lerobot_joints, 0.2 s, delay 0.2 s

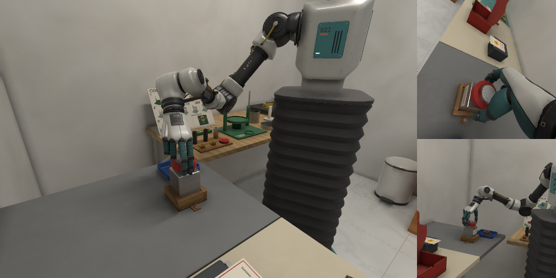R joints 15 33 102 55 -83 -33, 480 -325 121, 0 -1 -100, 74 68 -1, 82, tips 15 -2 125, 24 95 126, 6 95 126, -10 40 66, -22 39 60. Torso joints 405. Camera 916 -34 387, -84 -41 -35, -44 90 1
{"j1.pos": 15.1, "j2.pos": 32.8, "j3.pos": 101.6, "j4.pos": 54.9, "j5.pos": -83.4, "j6.pos": -32.7, "grip.pos": 85, "thumb_x.pos": 15.5, "thumb_y.pos": -1.6, "thumb_z.pos": 124.5, "index_x.pos": 23.8, "index_y.pos": 95.0, "index_z.pos": 125.8, "middle_x.pos": 6.5, "middle_y.pos": 95.4, "middle_z.pos": 125.6, "ring_x.pos": -9.7, "ring_y.pos": 40.4, "ring_z.pos": 66.4, "little_x.pos": -21.7, "little_y.pos": 38.8, "little_z.pos": 59.7, "t1.pos": 405.4}

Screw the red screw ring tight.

{"j1.pos": 30.9, "j2.pos": 28.9, "j3.pos": 81.5, "j4.pos": 65.8, "j5.pos": -107.3, "j6.pos": -75.1, "grip.pos": 65, "thumb_x.pos": 15.5, "thumb_y.pos": 9.4, "thumb_z.pos": 124.5, "index_x.pos": 23.7, "index_y.pos": 85.0, "index_z.pos": 125.8, "middle_x.pos": 6.5, "middle_y.pos": 83.4, "middle_z.pos": 125.6, "ring_x.pos": -9.8, "ring_y.pos": 40.5, "ring_z.pos": 66.4, "little_x.pos": -21.5, "little_y.pos": 38.8, "little_z.pos": 59.8, "t1.pos": 405.4}
